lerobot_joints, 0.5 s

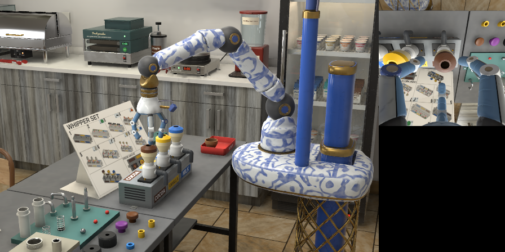R joints -32 33 18 78 -10 70 -10, 443 365 239, 1 1 -100, 50 87 1, 75, tips 0 -46 146, 39 22 146, -39 23 146. Torso joints 539. Base. Camera -353 2005 818, 35 -89 -28, -93 -37 0
{"j1.pos": -32.0, "j2.pos": 33.0, "j3.pos": 17.7, "j4.pos": 77.7, "j5.pos": -10.0, "j6.pos": 70.3, "j7.pos": -9.6, "grip.pos": 53, "thumb_x.pos": 0.0, "thumb_y.pos": -46.0, "thumb_z.pos": 146.1, "index_x.pos": 39.0, "index_y.pos": 22.5, "index_z.pos": 146.3, "middle_x.pos": -39.2, "middle_y.pos": 22.8, "middle_z.pos": 146.3, "t1.pos": 538.9, "forward.pos": 0.0, "left.pos": 0.0, "turn_left.pos": 0.0}

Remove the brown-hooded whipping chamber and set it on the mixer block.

{"j1.pos": -32.9, "j2.pos": 37.2, "j3.pos": 16.9, "j4.pos": 81.0, "j5.pos": -11.3, "j6.pos": 62.9, "j7.pos": -8.3, "grip.pos": 53, "thumb_x.pos": 0.0, "thumb_y.pos": -45.4, "thumb_z.pos": 146.2, "index_x.pos": 39.1, "index_y.pos": 22.3, "index_z.pos": 146.2, "middle_x.pos": -39.1, "middle_y.pos": 22.9, "middle_z.pos": 146.3, "t1.pos": 538.8, "forward.pos": 0.0, "left.pos": 0.1, "turn_left.pos": 0.0}
